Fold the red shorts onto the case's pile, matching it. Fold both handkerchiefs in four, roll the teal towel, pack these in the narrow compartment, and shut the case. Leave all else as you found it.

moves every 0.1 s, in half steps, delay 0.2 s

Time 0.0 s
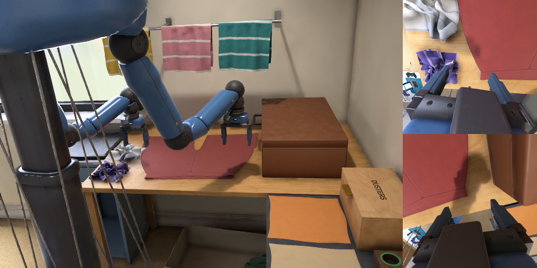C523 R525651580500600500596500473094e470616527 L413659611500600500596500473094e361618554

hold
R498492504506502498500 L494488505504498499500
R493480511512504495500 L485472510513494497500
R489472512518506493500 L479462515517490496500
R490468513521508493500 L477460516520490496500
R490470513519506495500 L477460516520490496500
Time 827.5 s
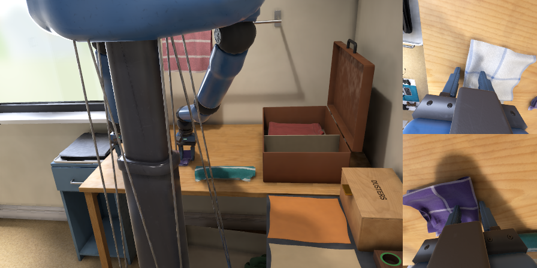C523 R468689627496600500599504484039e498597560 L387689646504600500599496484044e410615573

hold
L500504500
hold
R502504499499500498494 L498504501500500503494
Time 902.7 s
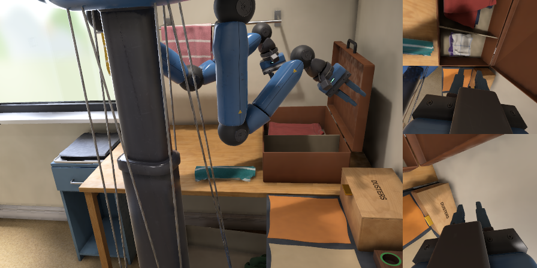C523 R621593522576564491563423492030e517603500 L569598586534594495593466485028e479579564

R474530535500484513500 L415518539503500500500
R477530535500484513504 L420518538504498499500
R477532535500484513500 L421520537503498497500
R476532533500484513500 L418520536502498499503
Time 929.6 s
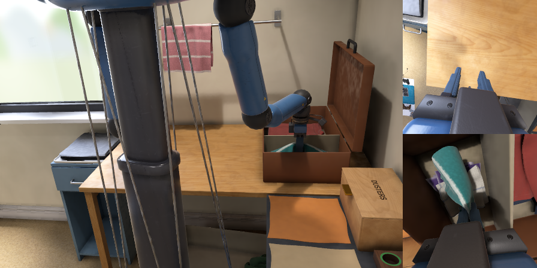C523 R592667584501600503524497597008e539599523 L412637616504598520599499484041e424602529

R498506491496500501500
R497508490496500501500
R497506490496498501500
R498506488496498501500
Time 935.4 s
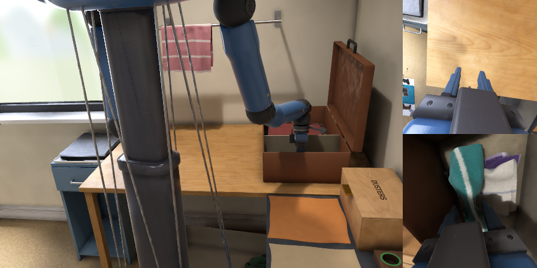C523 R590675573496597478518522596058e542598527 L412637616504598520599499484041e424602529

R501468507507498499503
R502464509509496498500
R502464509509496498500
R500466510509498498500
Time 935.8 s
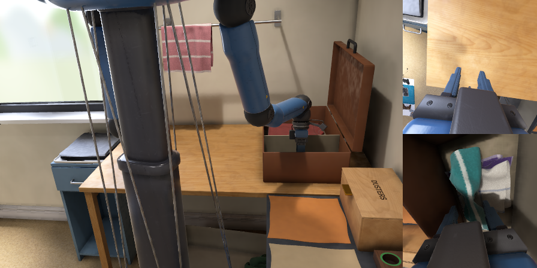C523 R590669574497598483518517597061e540599524 L412637616504598520599499484041e424602529

R502464512509498498500
R499462511510498497500
R496462511511498494500
R493462511511500491500
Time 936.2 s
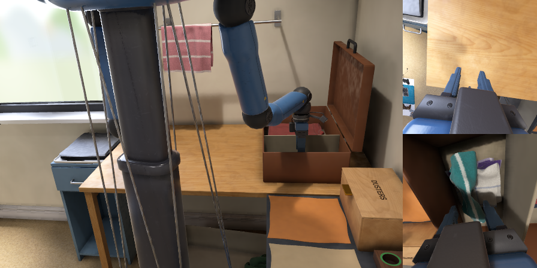C523 R591661577499599490516510598061e538600522 L412637616504598520599499484041e424602529

R495460512511500491500
R496460511511500491500
R496460511511500491500
R495462512512500493500
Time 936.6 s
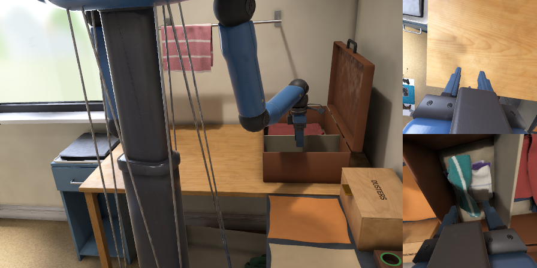C523 R590652579506600498516501599061e535601519 L412637616504598520599499484041e424602529

R495464512511500494500
R498478507506500495500
hold
R500500500
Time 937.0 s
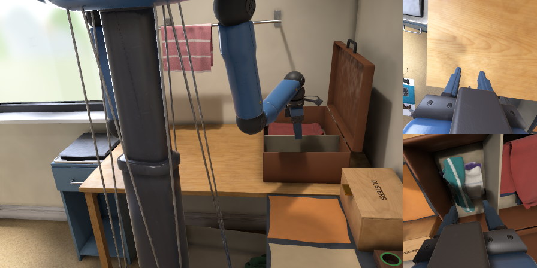C523 R589644582511599507516492598061e533602516 L412637616504598520599499484041e424602529

hold
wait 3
R502500499
hold
hold
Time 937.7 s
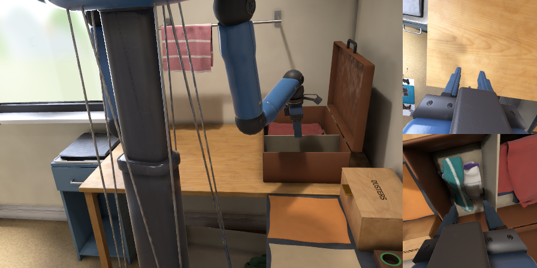C523 R589644582512599507516491598061e533602516 L412637616504598520599499484041e424602529

hold
R504482505509504495491
R508464509517508489483
R509456511519510489500
R510456512519510489484
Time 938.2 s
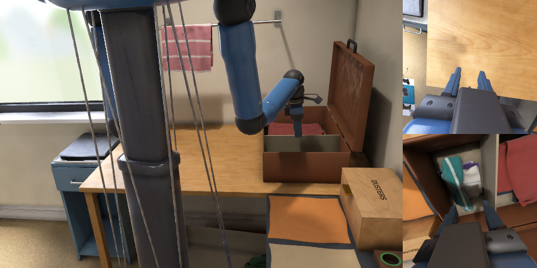C523 R589642582515598511517487598059e531602515 L412637616504598520599499484041e424602529

R510458510521512488500
R512458511521512488495
R510456512518510487500
R509458511517508489500
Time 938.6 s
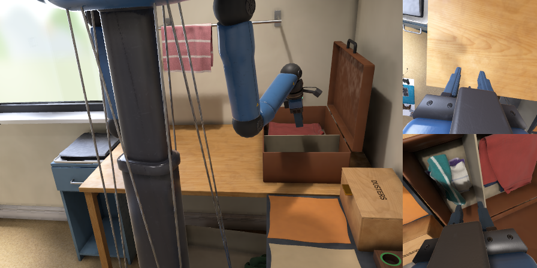C523 R592632585525594524523470592031e529603512 L412637616504598520599499484041e424602529

R506474508512506493500
hold
hold
hold
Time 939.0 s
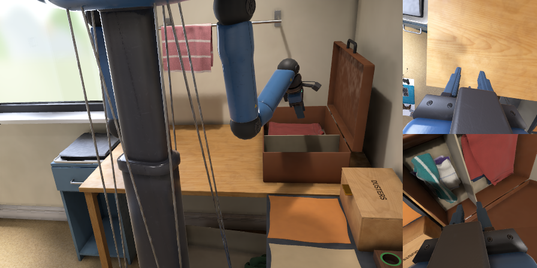C523 R593625587532589532526459587031e528603510 L411637616504598520599499484041e424602529

hold
R505482503509504495500
R512462508518510490500
R517452512521512488500
R519448513521510485500
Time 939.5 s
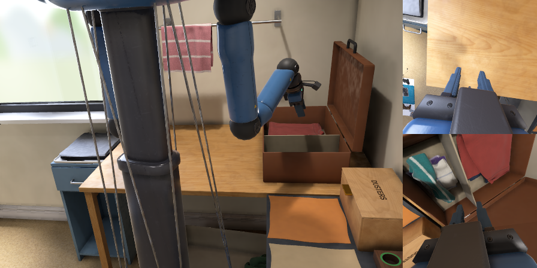C523 R595621588537585537528452583031e527603509 L412637616504598520599499484041e424602529

R520448515521510485500
R523448515523512486500
R523446515523512486500
R521446513523512486500
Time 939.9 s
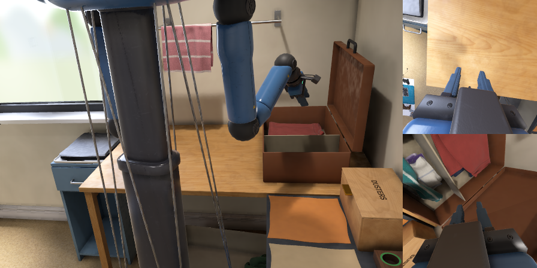C523 R599610591549574547528436572031e526603508 L412637616504598520599499484041e424602529

R521446513523512486500
R523446512523512486500
R524446514523510486500
R524446514521510485500
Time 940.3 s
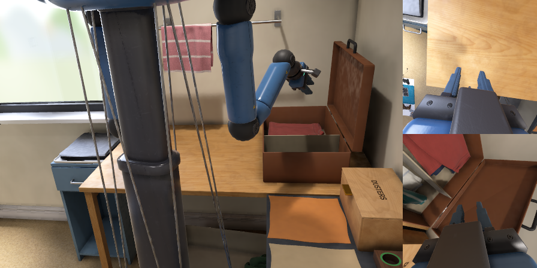C523 R604598594560560553527422557031e526603508 L412637616504598520599499484041e424602529

R526448515521512485500
R526448515521512488500
R528452515521510488500
R530454514521510488500
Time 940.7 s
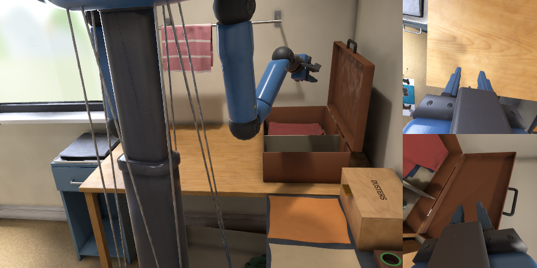C523 R610586597570544556523412541031e528603510 L412637616504598520599499484041e424602529

R531454516521512488500
R532454517520512486500
R534456516520510486500
R534456516521510488500
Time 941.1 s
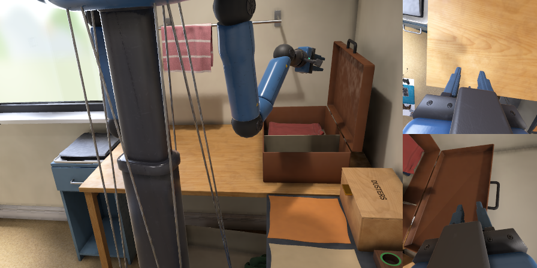C523 R617576601578528556517405525031e530602514 L412637616504598520599499484041e424602529

R534458516519510489500
R534456516519510489500
R534456513521510488500
R531460513518510487500
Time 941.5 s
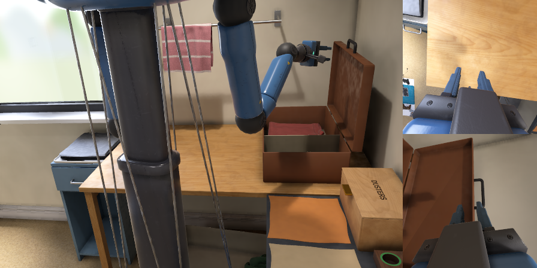C523 R624567605584513553510401509031e534601519 L412637616504598520599499484041e424602529

R518476509511506491500
R505492503
hold
hold
